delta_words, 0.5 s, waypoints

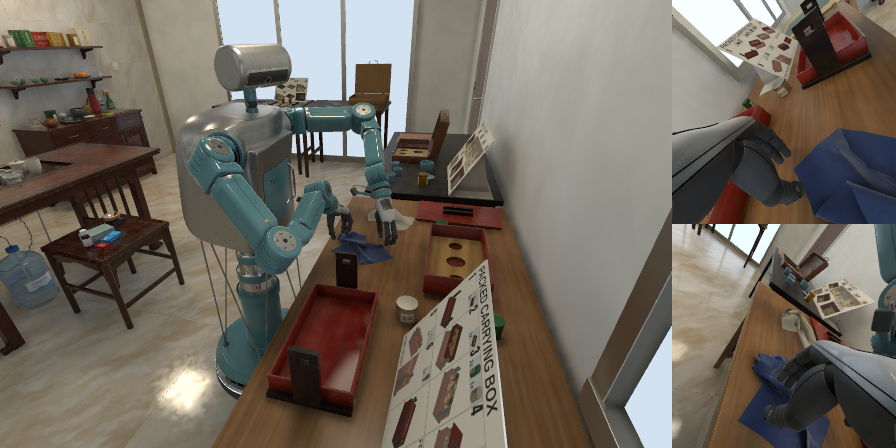R -5 599 1061, 0 100 0, 68 0 74, 38, tips 15 20 124, 21 73 125, 4 74 125. L 150 599 1019, 0 100 0, -34 0 94, 38, tips 15 -21 124, 21 -73 125, 4 -73 125. Base. Camera 664, -1 47 88, 100 3 0

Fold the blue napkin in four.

R left 1 down 49t500500500i500500500m500500500 L left 2 down 49 away 1 open 1t499500500i500500500m500500500 B500500500
